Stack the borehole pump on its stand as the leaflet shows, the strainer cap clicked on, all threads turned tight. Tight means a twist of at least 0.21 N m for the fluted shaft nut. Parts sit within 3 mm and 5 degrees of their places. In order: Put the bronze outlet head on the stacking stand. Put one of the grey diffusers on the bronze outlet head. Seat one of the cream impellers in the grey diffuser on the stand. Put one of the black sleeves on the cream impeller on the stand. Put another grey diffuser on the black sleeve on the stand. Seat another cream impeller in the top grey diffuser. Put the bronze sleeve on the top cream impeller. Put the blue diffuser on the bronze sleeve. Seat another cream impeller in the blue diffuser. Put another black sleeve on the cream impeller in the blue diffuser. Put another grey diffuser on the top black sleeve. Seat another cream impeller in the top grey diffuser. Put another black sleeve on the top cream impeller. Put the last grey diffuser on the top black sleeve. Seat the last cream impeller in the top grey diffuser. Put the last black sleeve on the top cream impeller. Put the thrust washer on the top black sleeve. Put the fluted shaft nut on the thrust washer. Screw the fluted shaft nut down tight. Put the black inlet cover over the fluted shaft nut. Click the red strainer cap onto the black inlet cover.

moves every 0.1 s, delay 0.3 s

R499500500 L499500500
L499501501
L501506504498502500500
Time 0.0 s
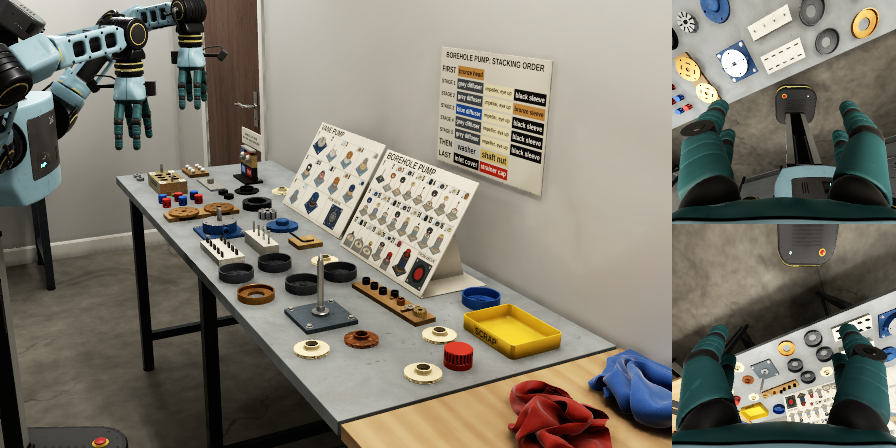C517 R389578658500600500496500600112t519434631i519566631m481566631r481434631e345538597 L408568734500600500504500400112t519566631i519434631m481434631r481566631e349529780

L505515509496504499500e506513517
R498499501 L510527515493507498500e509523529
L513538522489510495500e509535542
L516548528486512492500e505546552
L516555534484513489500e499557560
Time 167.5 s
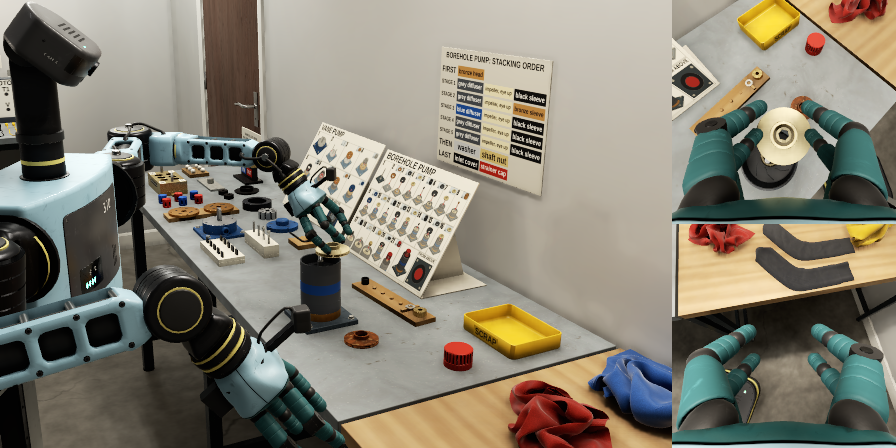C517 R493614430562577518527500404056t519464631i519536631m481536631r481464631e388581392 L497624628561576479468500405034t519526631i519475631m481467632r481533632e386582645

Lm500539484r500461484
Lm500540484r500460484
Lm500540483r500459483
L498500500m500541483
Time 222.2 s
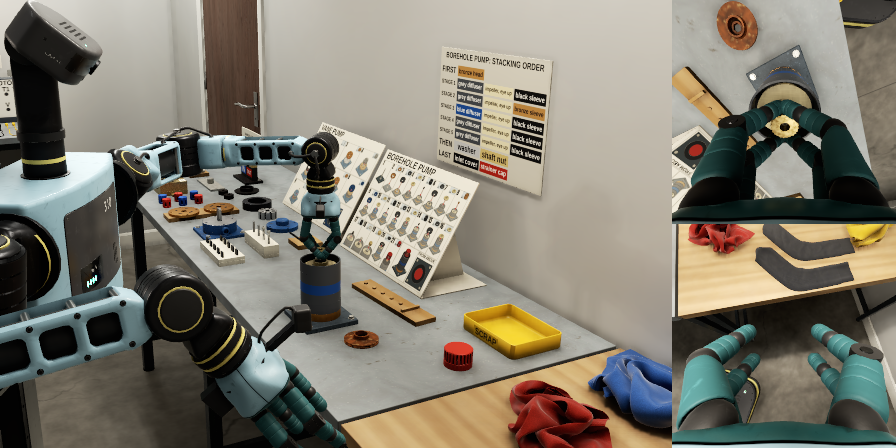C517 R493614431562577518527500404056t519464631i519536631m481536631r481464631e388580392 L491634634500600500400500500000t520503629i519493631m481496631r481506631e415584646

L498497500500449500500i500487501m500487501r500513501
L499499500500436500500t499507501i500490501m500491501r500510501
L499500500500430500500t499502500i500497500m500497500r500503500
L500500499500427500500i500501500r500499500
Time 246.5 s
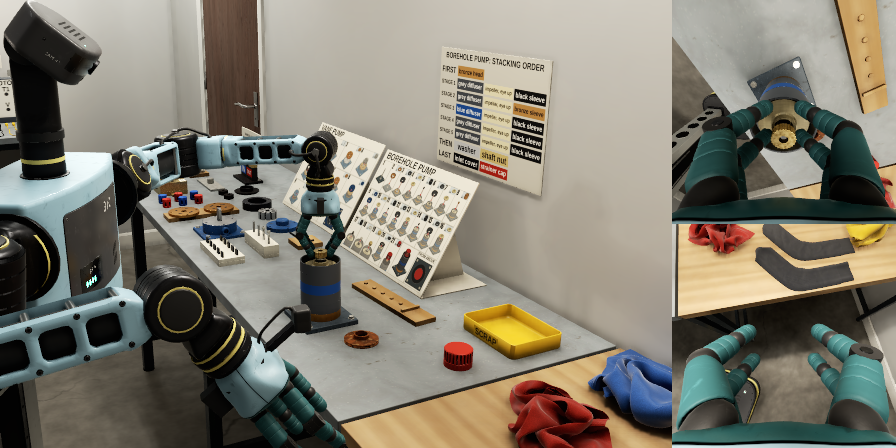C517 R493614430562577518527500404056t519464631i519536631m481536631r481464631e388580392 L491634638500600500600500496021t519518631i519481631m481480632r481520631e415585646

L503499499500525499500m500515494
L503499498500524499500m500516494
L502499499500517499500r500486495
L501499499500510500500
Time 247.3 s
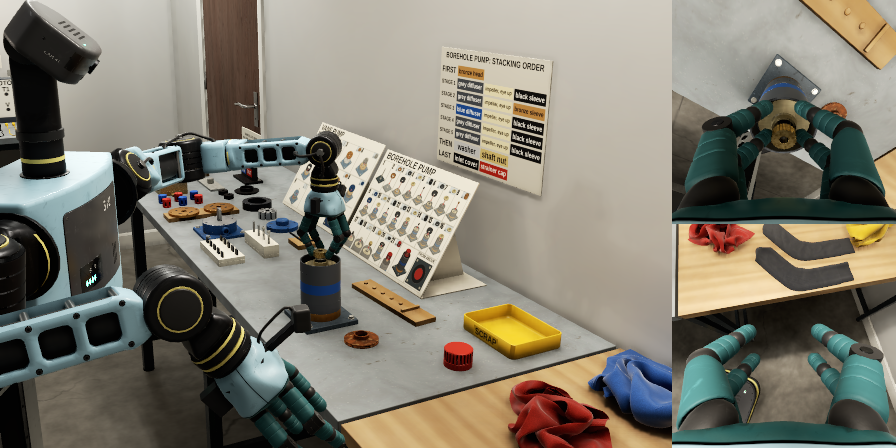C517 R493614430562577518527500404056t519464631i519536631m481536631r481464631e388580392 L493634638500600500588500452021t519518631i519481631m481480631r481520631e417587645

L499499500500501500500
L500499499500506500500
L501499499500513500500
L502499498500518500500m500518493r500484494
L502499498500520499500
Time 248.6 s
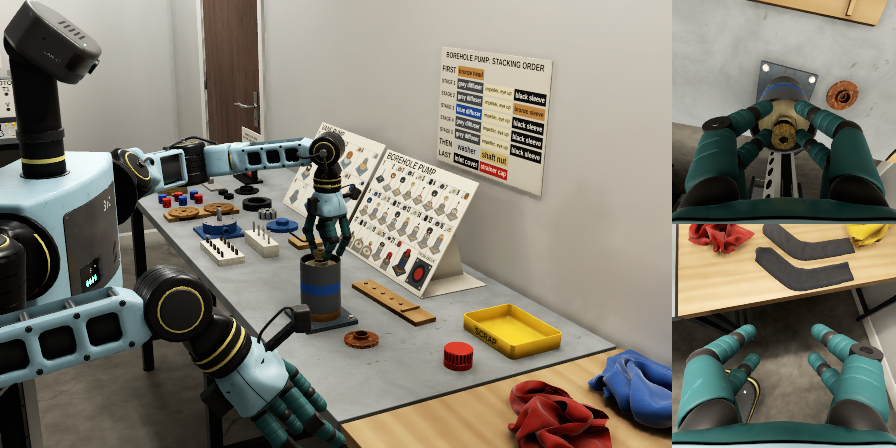C517 R493614430562577518527500404056t519464631i519536631m481536631r481464631e388580392 L495634636500600500559500419021t519518631i519481631m481480631r481520631e419589644

L500499497500516500500
L500499497500516499500
L500499497500515499500
L500498497500515500500
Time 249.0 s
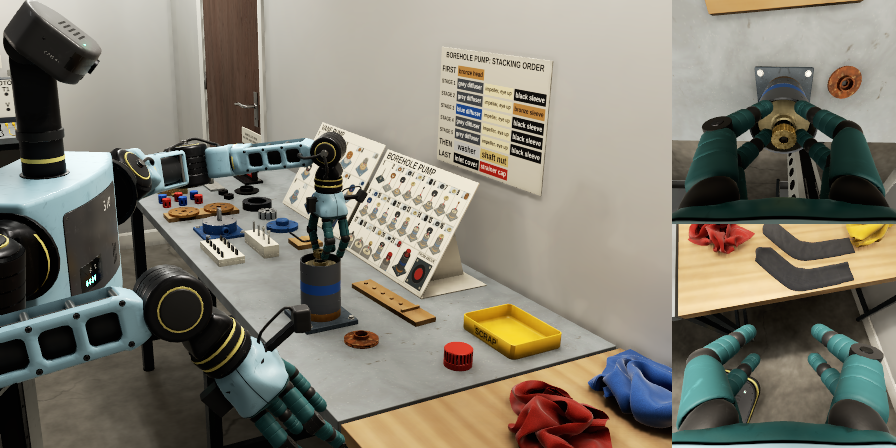C517 R493614430562577518527500404056t519464631i519536631m481536631r481464631e388580392 L495634636500600500538500408021t519518631i519481631m481480631r481520631e420590644

L500499497500515500500m500521492
L500499497500515500500r500481493
L500499497500515500500
L500499497500515500500
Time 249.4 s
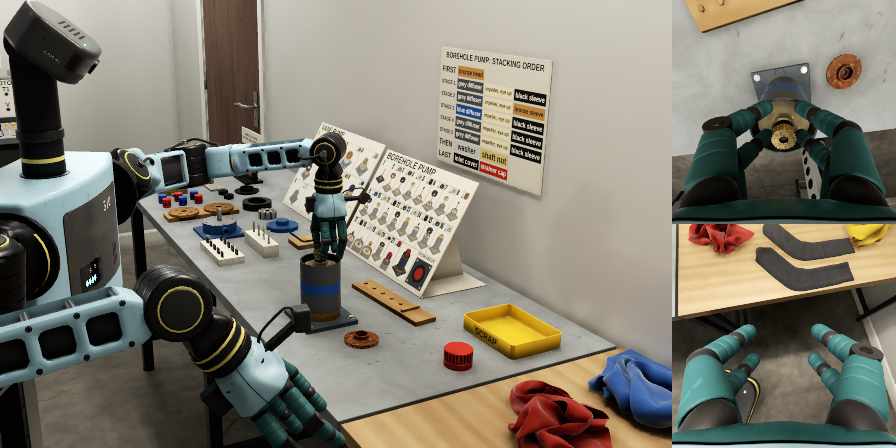C517 R493614431562577518527500404056t519464631i519536631m481536631r481464631e388580392 L495634635500600500524500403021t519518631i519481631m481480631r481520631e420590644

L499499497500515500500
L499499497500515500500
L499499497500515500500m500522491r500480492
L499498497500515500500
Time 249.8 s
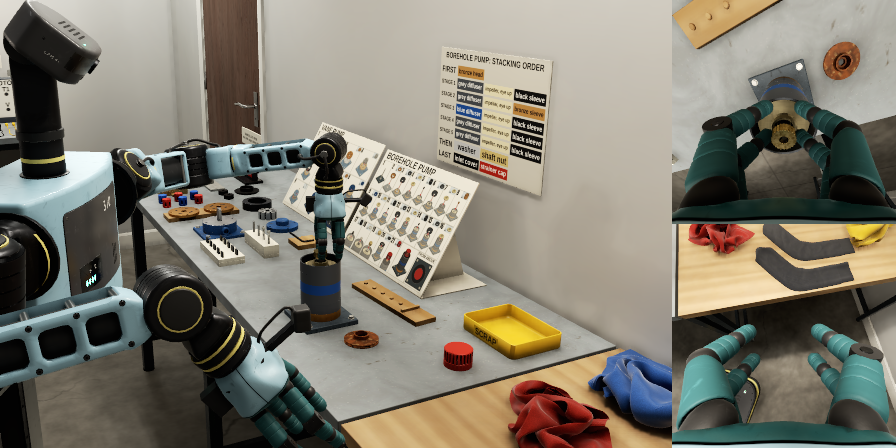C517 R493614430562577518527500404056t519464631i519536631m481536631r481464631e388580392 L495634634500600500508500400021t519518631i519481631m481480631r481520631e420590644

L499498497500515500500
L499499497500515500500
L499499497500515500500
L499499497500515500500r500479492
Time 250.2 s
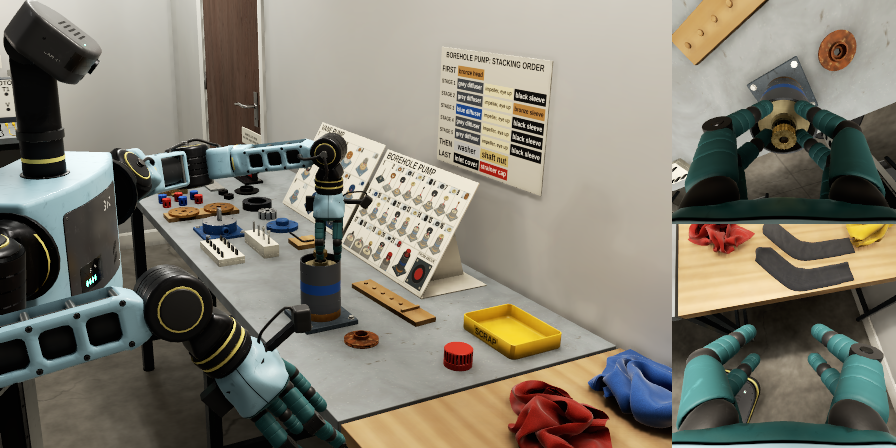C517 R493614430562577518527500404056t519464631i519536631m481536631r481464631e388580392 L495634633500600500491500400021t519518631i519481631m481480631r481520631e420590644

L499498497500516500500
L498498497500516500500m500523491
L498499497500515500500r500479491
L498499497500515500500
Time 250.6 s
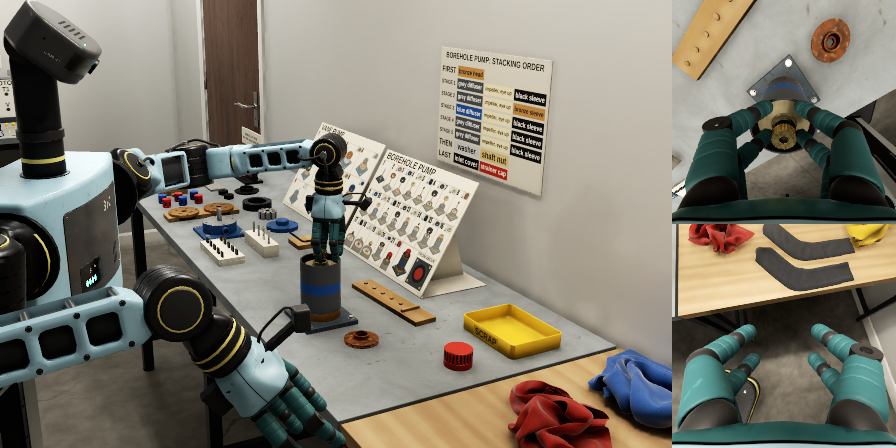C517 R493614430562577518527500404056t519464631i519536631m481536631r481464631e388580392 L495634632500600500473500404021t519518631i519481631m481480631r481520631e420590644

L498498497500515500500r500478491
L498498497500515500500m500523490
L498498497500515500500
L498499497500515500500
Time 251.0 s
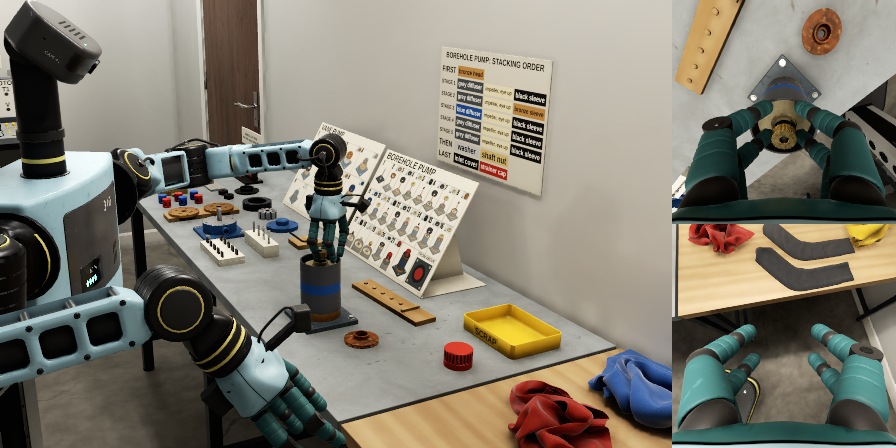C517 R493614431562577518527500404056t519464631i519536631m481536631r481464631e388580392 L495634632500600500457500410021t519518631i519481631m481481631r481520631e420590644

L498499497500515500500r500477491
L497498497500515500500
L497498497500515500500r500477490
L497498498500515500500m500524490
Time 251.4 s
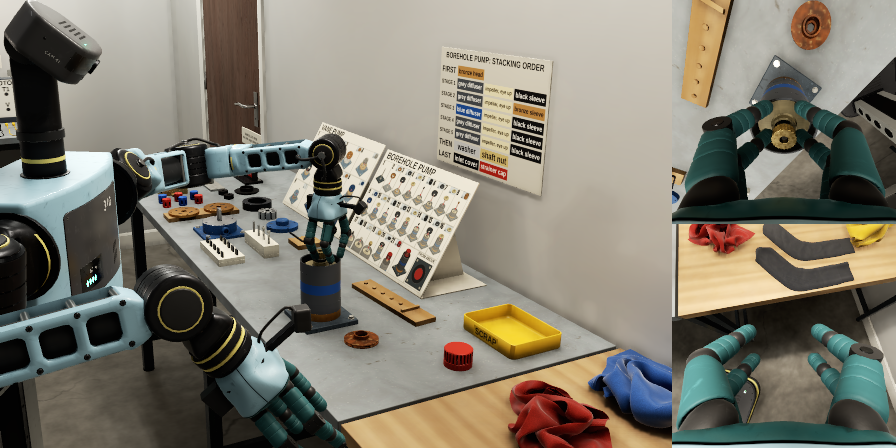C517 R493614431562577518527500404056t519464631i519536631m481536631r481464631e388580392 L495634631500600500444500417021t519518631i519481631m481481631r481520631e420590644

L497498498500515500500
L497498498500516500500
L497499498500516500500r500476490
L497499498500515500500
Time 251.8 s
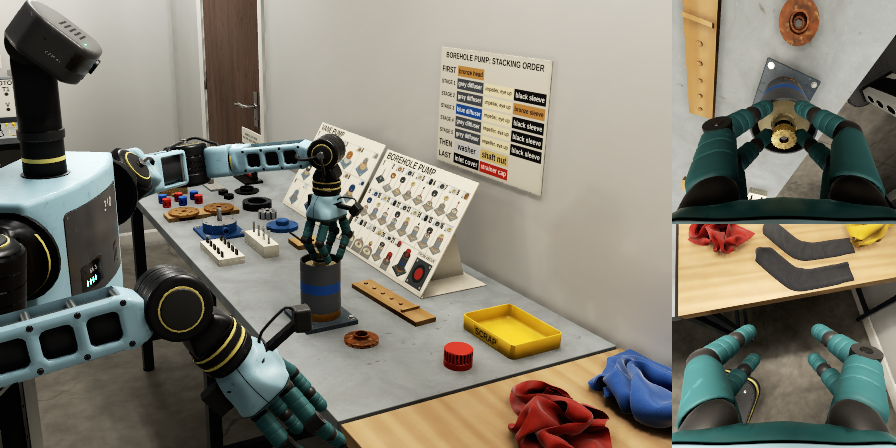C517 R493614431562577518527500404056t519464631i519536631m481536631r481464631e388580392 L494634630500600500430500429021t519518631i519481631m481481631r481520631e419589644

L497498498500515500500m500524489
L497498498500515500500
L497498498500515500500
L497498498500514500500r500475489
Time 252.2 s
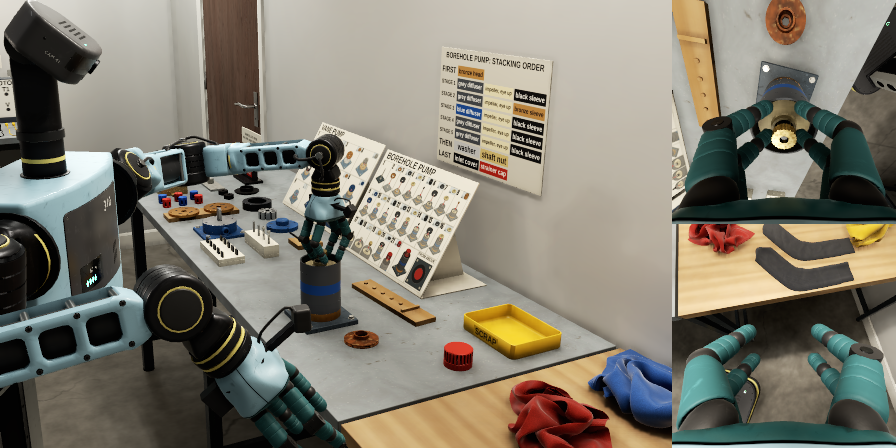C517 R493614430562577518527500404056t519464631i519536631m481536631r481464631e388580392 L493634630500600500419500442021t519518631i519481631m481481631r481520631e419589644

L497499498500511500500
Lm500525489
hold
hold
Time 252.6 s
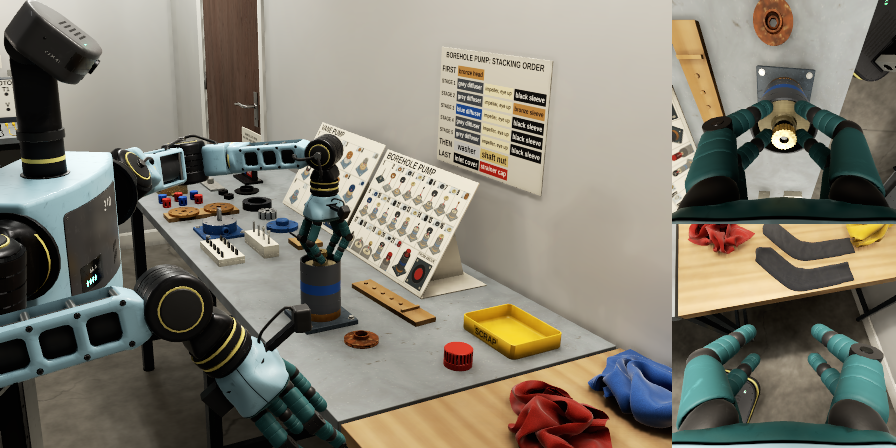C517 R493614430562577518527500404056t519464631i519536631m481536631r481464631e388580392 L493634629500600499411500454021t519518631i519481631m481481631r481520631e418588645

Lr500474489
hold
Lr500474488
L498499500501502500500
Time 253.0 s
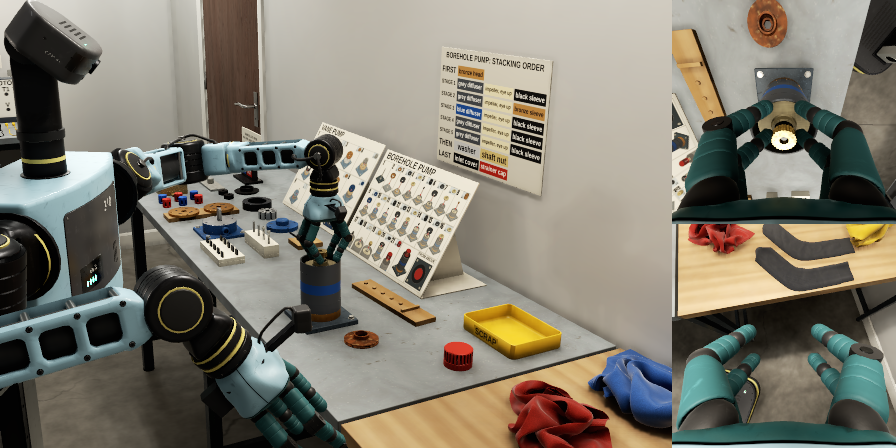C517 R493614430562577518527500404056t519464631i519536631m481536631r481464631e388580392 L493634629500600499410500457021t519518631i519481631m481481631r481520631e418588645

L498499500500504500500
L498498500500506500500
L498498500500506500500m500526488
L498499500500505500500r500473488
L498499500
hold
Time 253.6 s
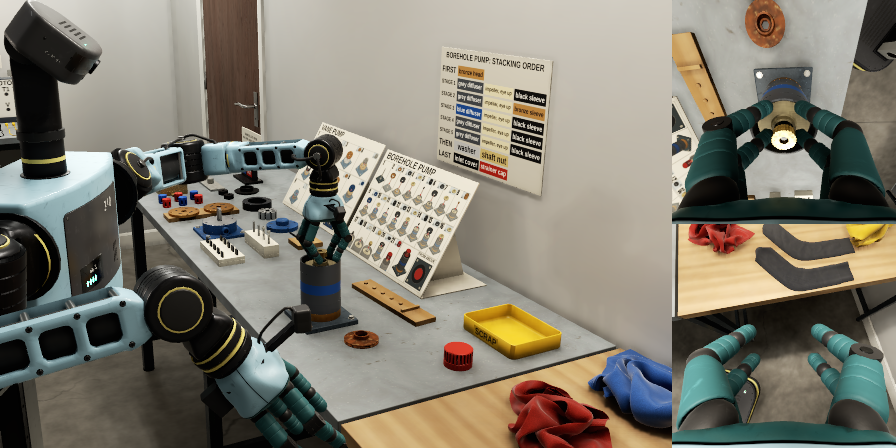C517 R493614430562577518527500404056t519464631i519536631m481536631r481464631e388580392 L493634629500600499408500461021t519518631i519481631m481481631r481520631e418588645

hold
Lr500473487
hold
Lr500472487
hold
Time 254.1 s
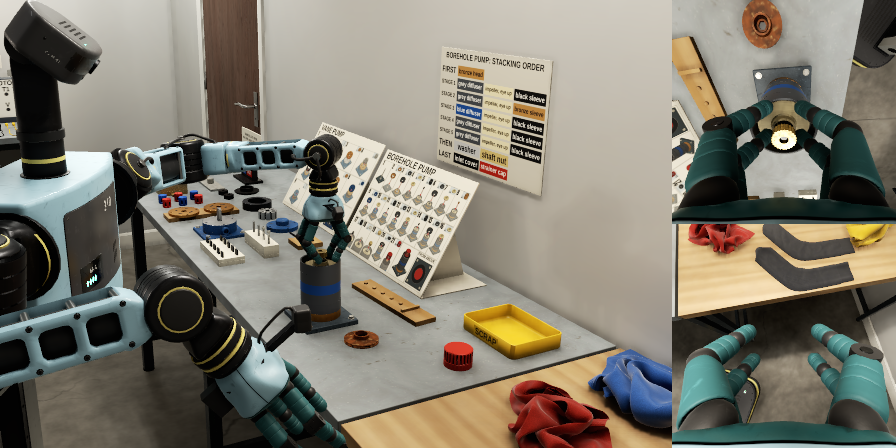C517 R493614430562577518527500404056t519464631i519536631m481536631r481464631e388580392 L492634629500600499407500463021t519518631i519481631m481481631r481520631e418588645

hold
L498499500500502500500
L498499500500504500500m500527487
L498499499500506500500
L498499499501506500500
L498499499500505500500r500471486
hold
L498498500500502500500
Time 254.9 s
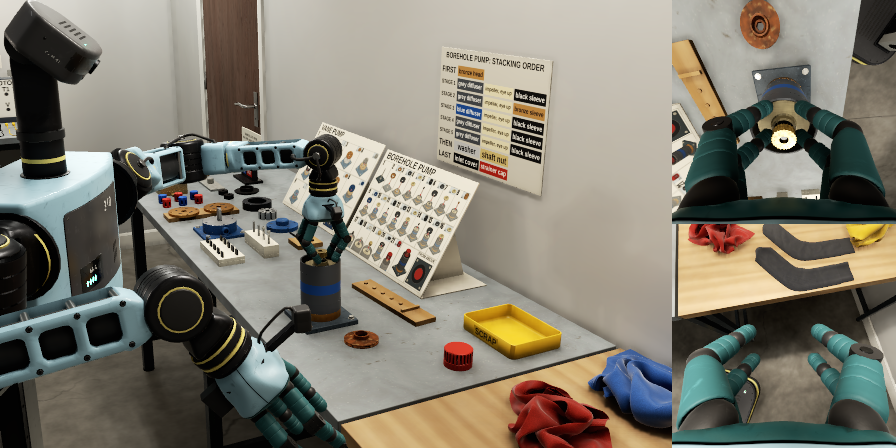C517 R493614430562577518527500404056t519464631i519536631m481536631r481464631e388580392 L492634629500600500406500467021t519518631i519481631m481481631r481520631e418587645

hold
hold
L498499500500503500500
L498499499500504500500
L498499499500506500500m500528487
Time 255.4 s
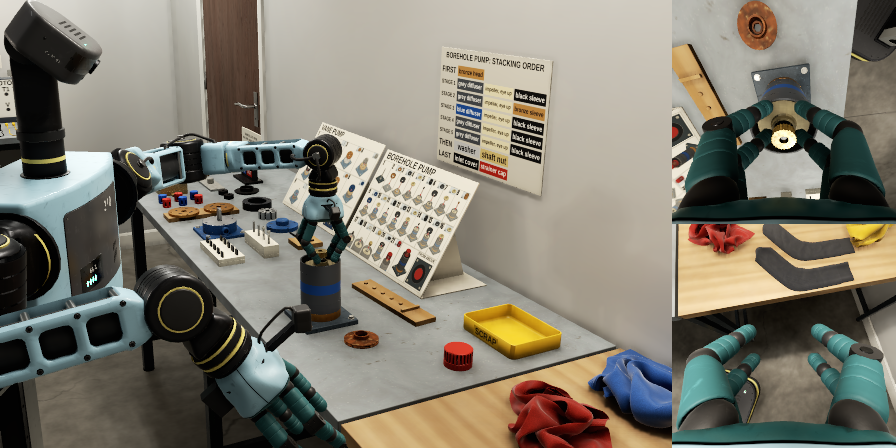C517 R493614430562577518527500404056t519464631i519536631m481536631r481464631e388580392 L492634629500600500405500470021t519518631i519481631m481481631r481520631e417587645

L498499499500506500500r500471486
L498499499500505500500
hold
Lr500470485
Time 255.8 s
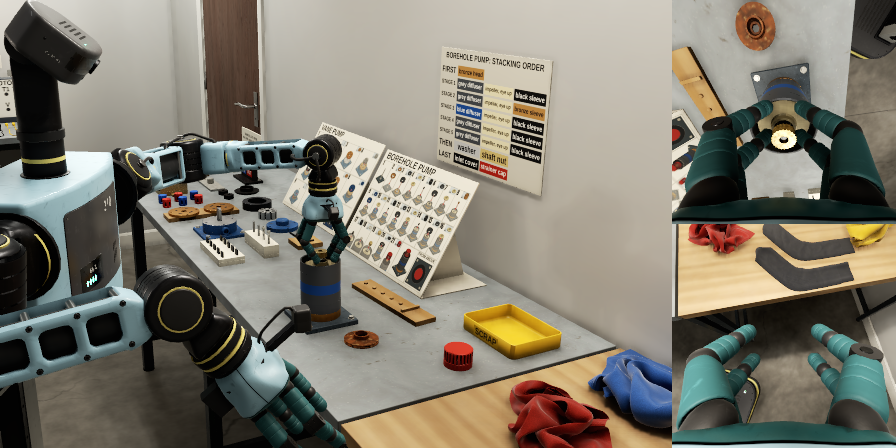C517 R493614430562577518527500404056t519464631i519536631m481536631r481464631e388580392 L492634629500600499404500473021t519518631i519481631m481481631r481519631e417587645

hold
Lm500528486
hold
hold
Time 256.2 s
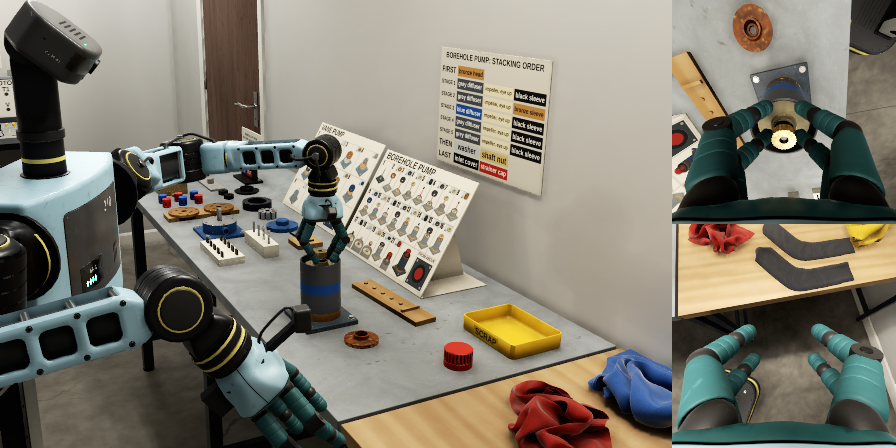C517 R493614430562577518527500404056t519464631i519536631m481536631r481464631e388580392 L492634629500600499403500476021t519518631i519481631m481481631r481519631e417587645

L498499500500503500500
L498499500500505500500
L498499500500506500500
L498499499500507500500m500529486
Lr500469485
L498499499
hold
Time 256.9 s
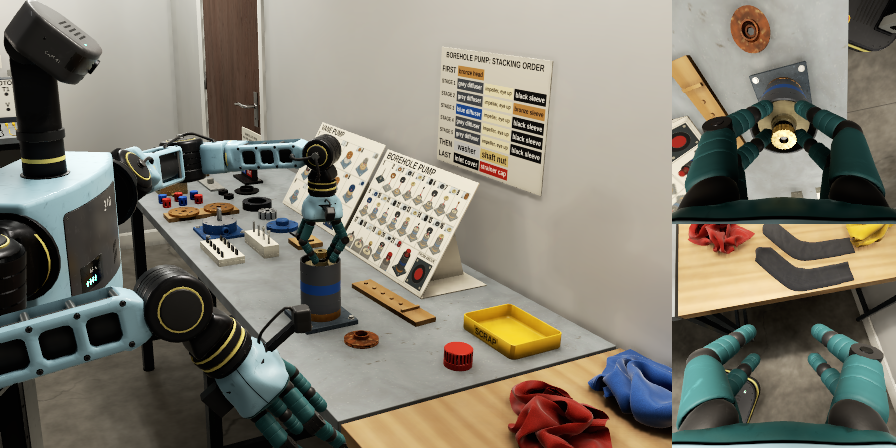C517 R493614430562577518527500404056t519464631i519536631m481536631r481464631e388580392 L492634629500600499402499481021t519518631i519481631m481481631r481519631e417587645

hold
L498499500501503499500
L498499500501505499500
L497499500500506500500m500529485
L497499500500507500500
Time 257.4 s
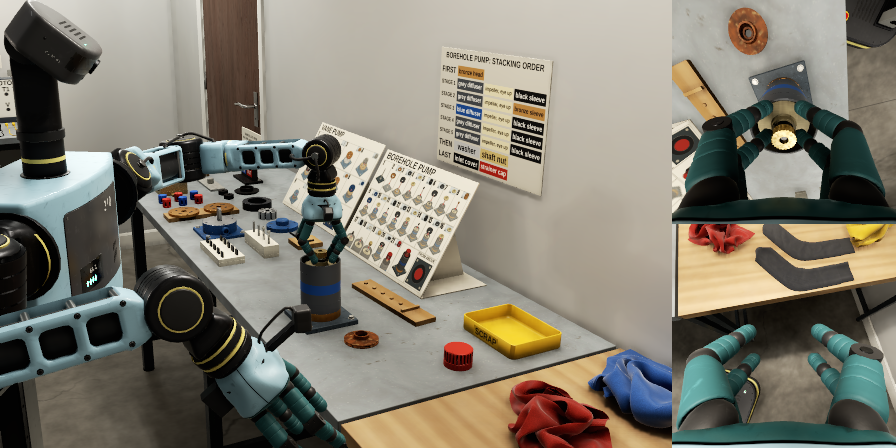C517 R493614430562577518527500404056t519464631i519536631m481536631r481464631e388580392 L492634629500600499401499483021t519518631i519481631m481481631r481519631e417587645

Lm500530485
L498499501
Lr500469484
hold
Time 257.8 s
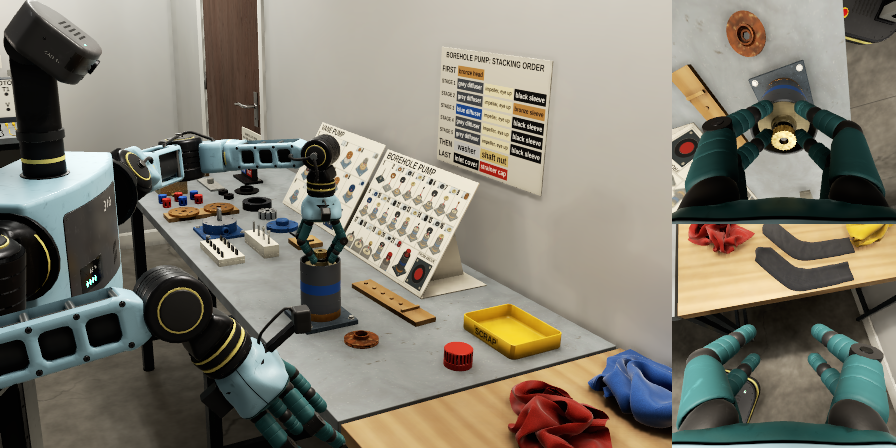C517 R493614430562577518527500404056t519464631i519536631m481536631r481464631e388580392 L491634628500600500401500489021t519518631i519481631m481481631r481519631e416586645

hold
L498499502500503500500r500468484
L498499503500504500500
L498499503500506500500
L498499504501506500500
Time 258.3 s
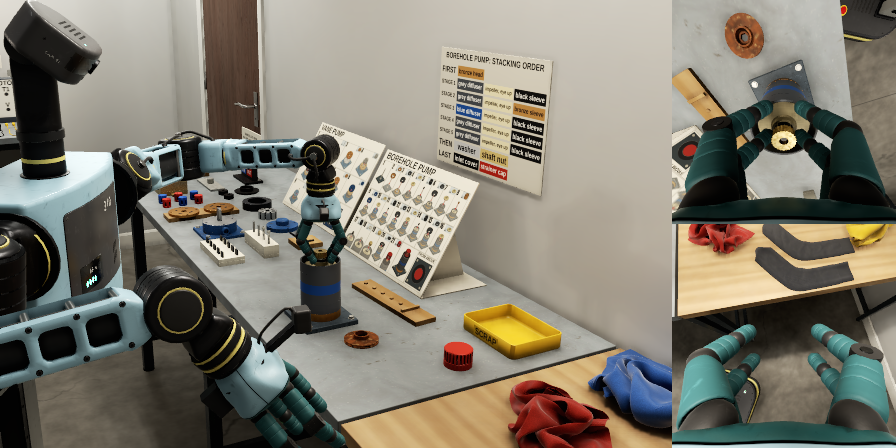C517 R493614430562577518527500404056t519464631i519536631m481536631r481464631e388580392 L491634628500600500400500491021t519518631i519481631m481481631r481519631e416586645

L498499504501505500500
hold
hold
hold
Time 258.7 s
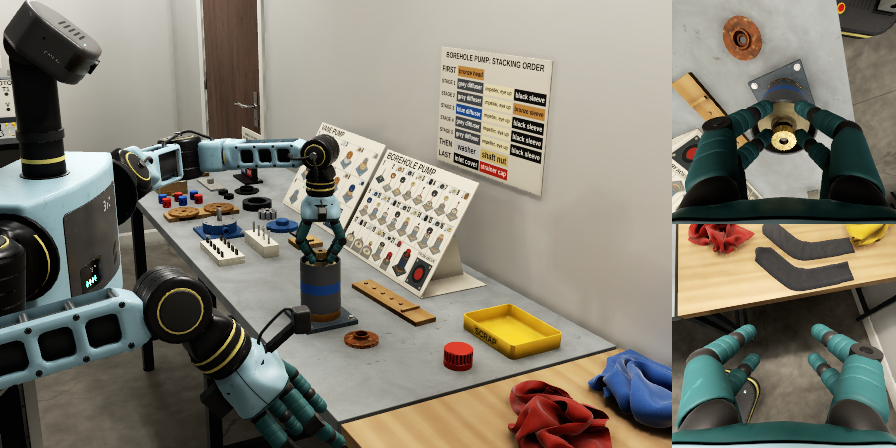C517 R493614430562577518527500404056t519464631i519536631m481536631r481464631e388580392 L491634628500600499400500496021t519518631i519481631m481481631r481519631e416586645

hold
L499499504500503500500m500531484
L498499505500505500500
L498499505500506500500
L498499505501506500500
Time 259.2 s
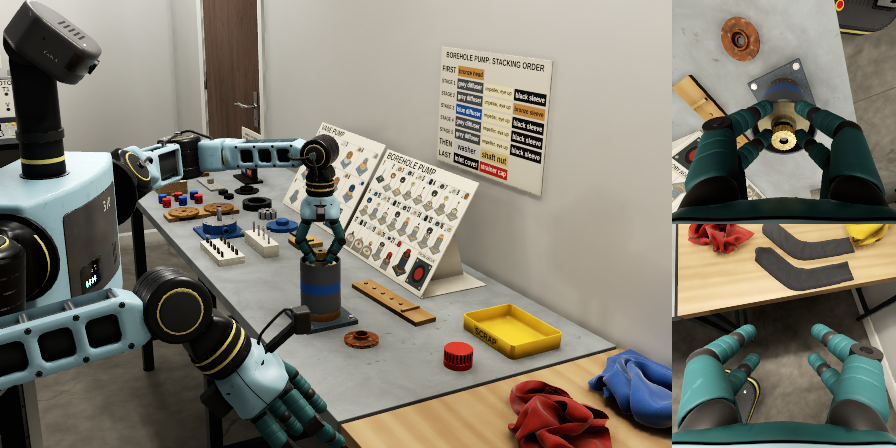C517 R493614430562577518527500404056t519464631i519536631m481536631r481464631e388580392 L491634628500600499400500498021t519518631i519481631m481481631r481519631e416586645

L499499505501505500500
L499499504
Lr500467483
hold
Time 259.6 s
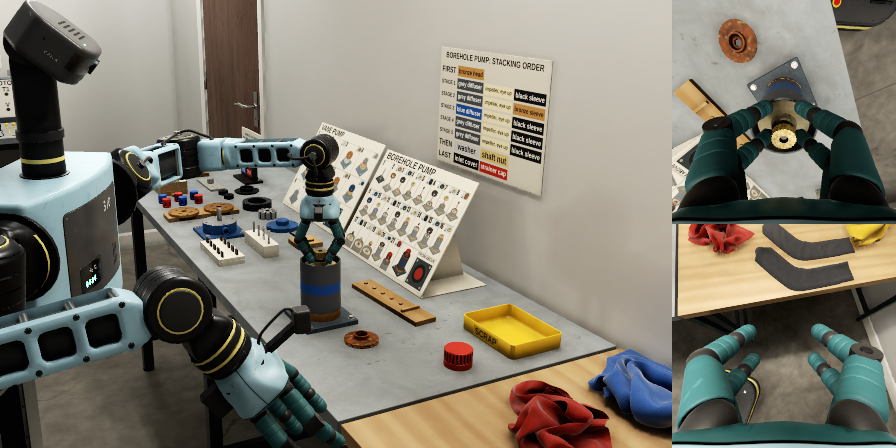C517 R493614430562577518527500404056t519464631i519536631m481536631r481464631e388580392 L490634629500600500400500504021t519518631i519481631m481481631r481519631e416585645

hold
L499500501500500500500
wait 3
L499500501
Lm500532484
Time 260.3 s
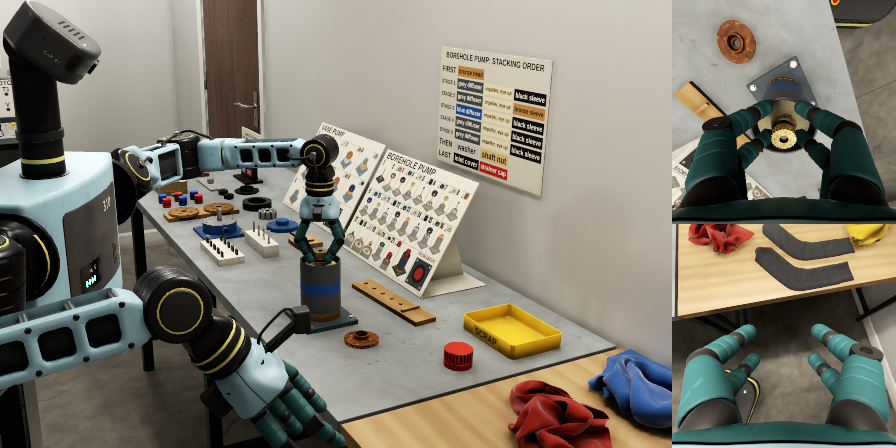C517 R493614430562577518527500404056t519464631i519536631m481536631r481464631e388580392 L490634629500600499400500505021t519518631i519481631m481481631r481519631e416586645

Lr500466483
hold
Lm500532483
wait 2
Lr500466482
Lt500505500i500495500m500528485r500470484
L499499502t500517500i500484500m500516490r500482490
L499499503t500519500i500482500m500510492r500488492
L499499504500498499500m500508494r500491493
L499498503501497499500m500505496r500494495
L499495503501495499500m500502498r500497497
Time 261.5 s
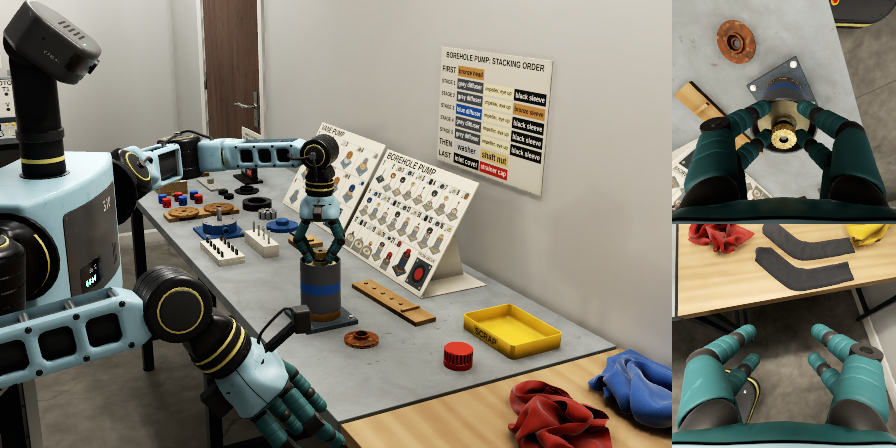C517 R493614430562577518527500404056t519464631i519536631m481536631r481464631e388580392 L490634629499600499400499505039t519528631i519473631m481480630r481519630e416586645

L499491502500494500500m500499499r500500499
L499482501500492500500m500496500r500504500
L499474500500488500500m500493501r500507502
L499476499500472500500m500489503r500513503
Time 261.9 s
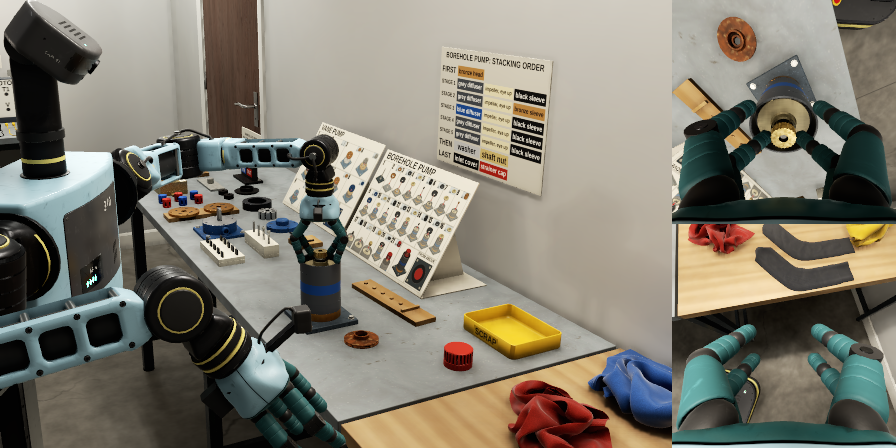C517 R493614430562577518527500404056t519464631i519536631m481536631r481464631e388580392 L490634630500600500400500502059t519538631i519463631m481478628r481520627e416585645

L499484499500453500500m500487503r500514503
L499493500500438500500r500511502
L499498500500431500500m500493501r500507501
L499499500500428500500
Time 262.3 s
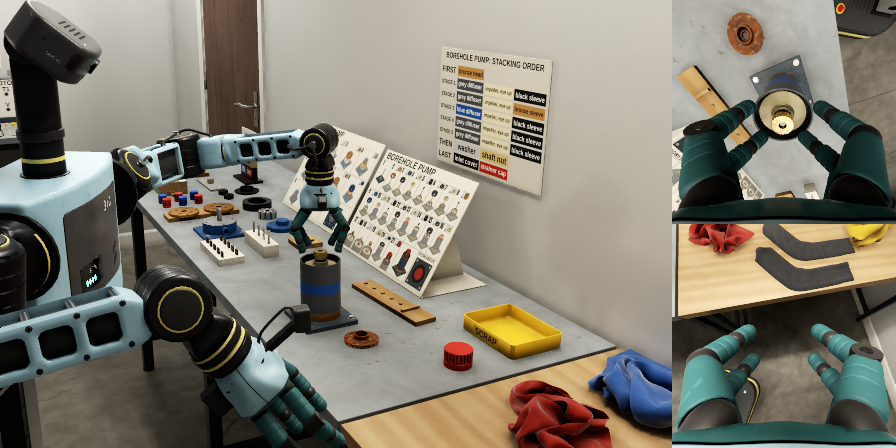C517 R493614430562577518527500404056t519464631i519536631m481536631r481464631e388580392 L490627630500600500402500482059t519538631i519463631m481471629r481529630e417585645

L499499500500427500500
L499499500500427500500
L499500500500427500500
L499500500500427500500
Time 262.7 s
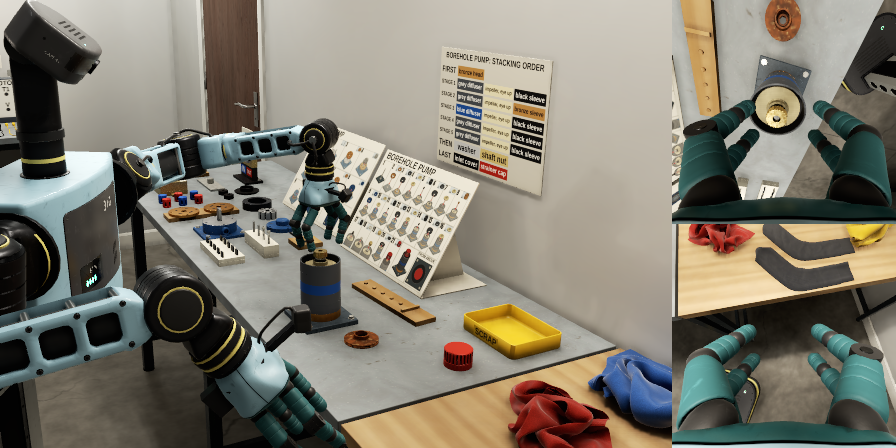C517 R493614430562577518527500404056t519464631i519536631m481536631r481464631e388580392 L491626630500600500440500420059t519538631i519463631m481462631r481537631e417586645

L499500500500427500500
L499499500500426500500
L498499500500426500500
L498499499500426500500
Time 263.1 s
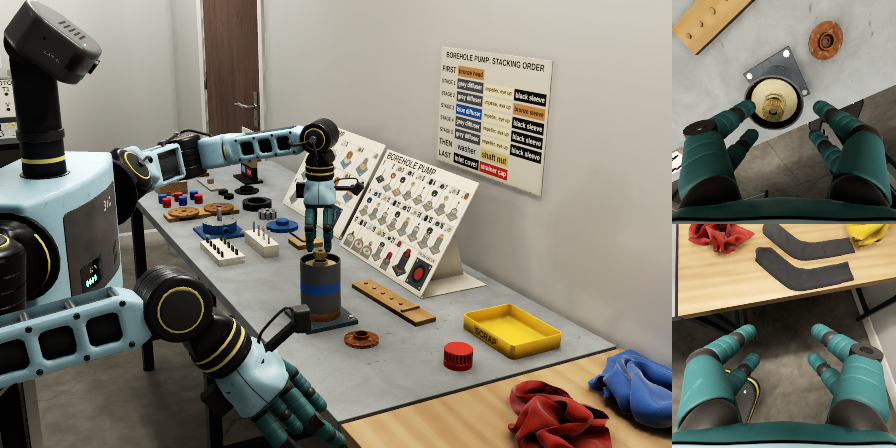C517 R493614430562577518527500404056t519464631i519536631m481536631r481464631e388580392 L491626630500600500515500401059t519538631i519463631m481462631r481538631e417586645

L499499499500427500500
L499500500500427500500
L499500500500427500500
L499500500500427500500
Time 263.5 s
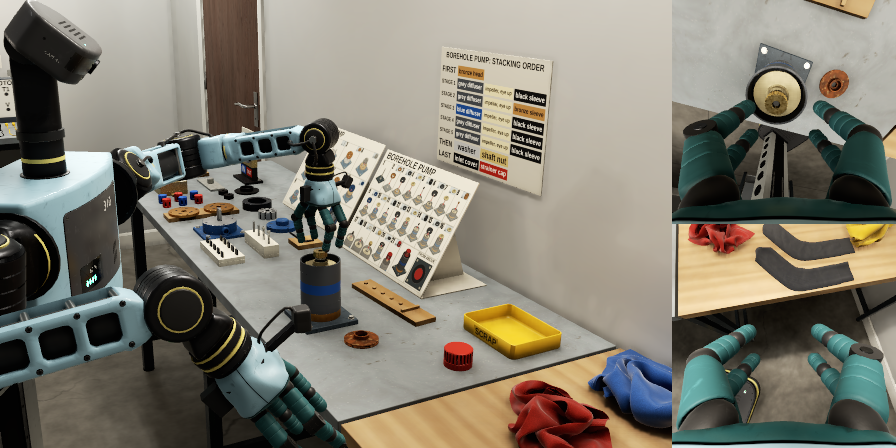C517 R493614430562577518527500404056t519464631i519536631m481536631r481464631e388580392 L490626630500600500582500443059t519538631i519463631m481462631r481538631e417586645

L499499500500429500500
L499499500500447500500
L499500500500468500500
hold
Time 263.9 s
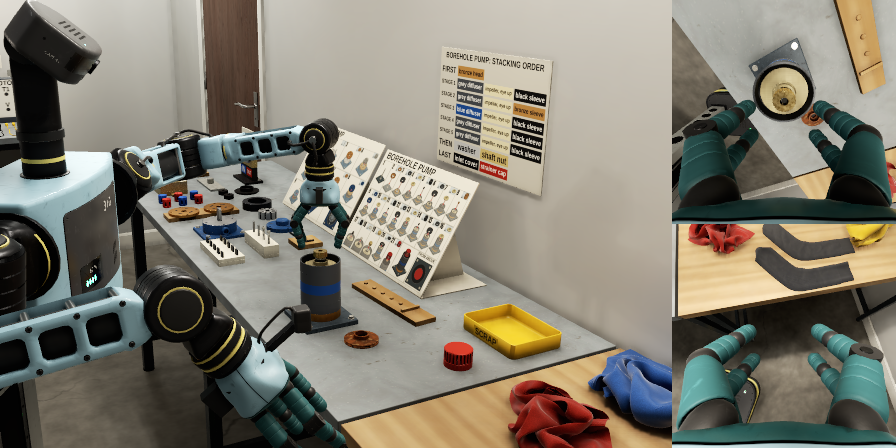C517 R493614430562577518527500404056t519464631i519536631m481536631r481464631e388580392 L491626630500600500598500519059t519538631i519463631m481462631r481538631e417586645

hold
hold
L498499500
hold
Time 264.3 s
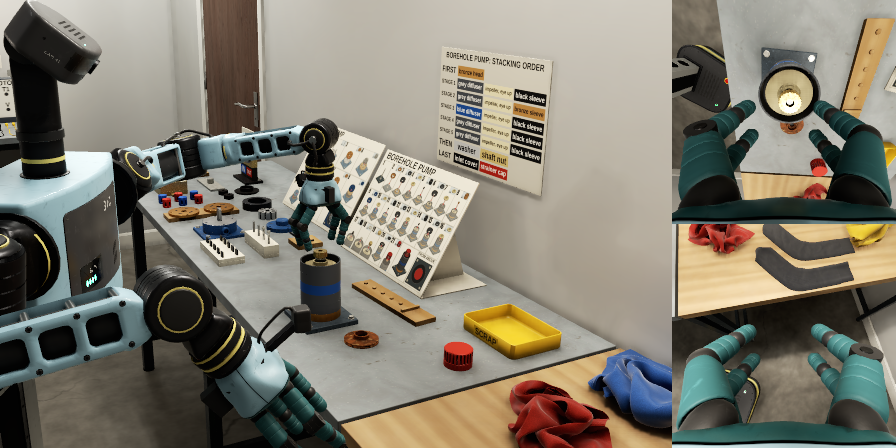C517 R493614430562577518527500404056t519464631i519536631m481536631r481464631e388580392 L491626630500600500585500553059t519538631i519463631m481462631r481538631e417586645

hold
hold
hold
B500502501
B498508502
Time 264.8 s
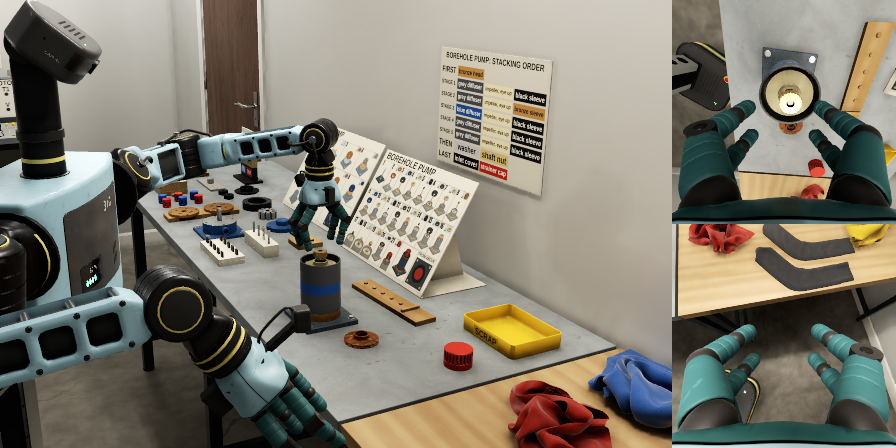C517 R493614430562577518527500404056t519464631i519536631m481536631r481464631e388580392 L490626630500600500584500554059t519538631i519463631m481462631r481538631e417586645

B496518504
B494528506
B492537508
B490545510
B489551512
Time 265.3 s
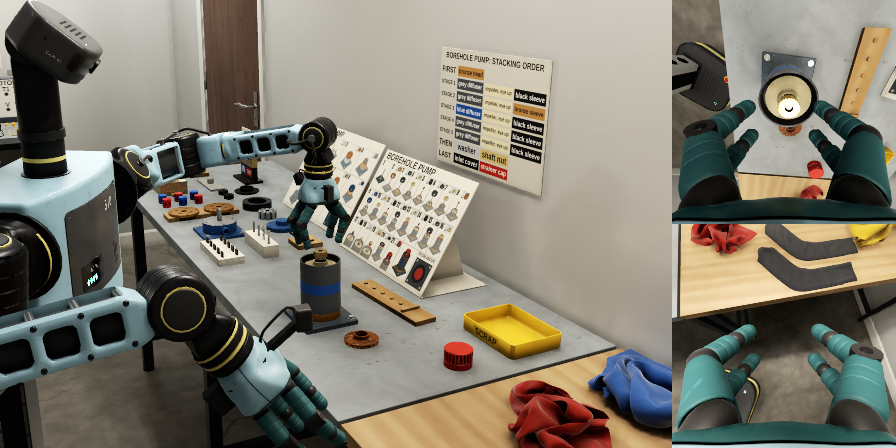C517 R493614435562577519528501404056t519464631i519536631m481536631r481464631e388580399 L489626635500600501584500554059t519538631i519463631m481462631r481538631e414585653

L499500500 B488556513
B487561514
B486563515
B485564515
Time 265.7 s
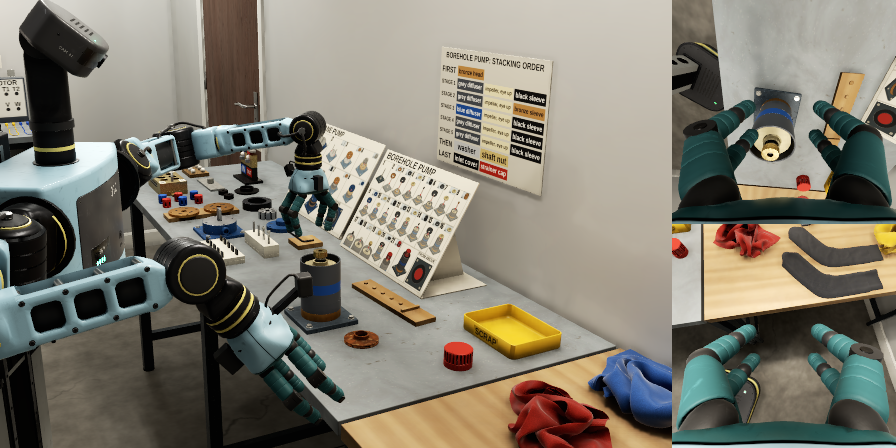C517 R492614465561577521532500405056t519464631i519536631m481536631r481464631e389580422 L481626664500600500582500558059t519538631i519463631m481462631r481538631e406586676

B486563514
B486561514
B487557513
B489552512
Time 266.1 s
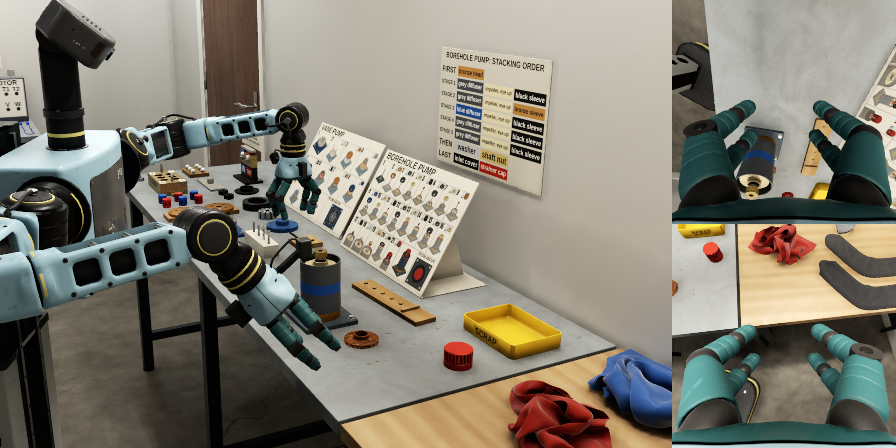C517 R490614499560577523536500407056t519464631i519536631m481536631r481464631e389580451 L469626697500600500579500561059t519538631i519463631m481462631r481538631e395586706

B490546511
B492538509
B494529506
B496520504
